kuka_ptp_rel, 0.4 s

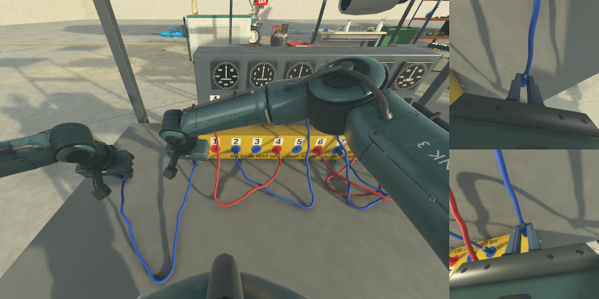R joints 104 -9 -115 75 85 -68 93, 519 97 62, 42 -5 -90, 12 99 0, 14. L joints 89 70 -96 123 63 -73 67, 459 301 64, 42 7 -90, -17 99 -1, 14. Torso joints 361. Base. Head 0 40. Camera 115 0 449, 77 0 -64, 0 -100 0

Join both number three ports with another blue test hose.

R: PTP_REL {A1 8.47, A2 2.83, A3 8.01, A4 1.88, A5 6.31, A6 -8.32, A7 -4.00}
R: GRIP(0.0)
L: PTP_REL {A1 7.40, A2 -2.61, A3 6.66, A4 0.56, A5 9.76, A6 -10.10, A7 -1.73}
L: GRIP(0.3)
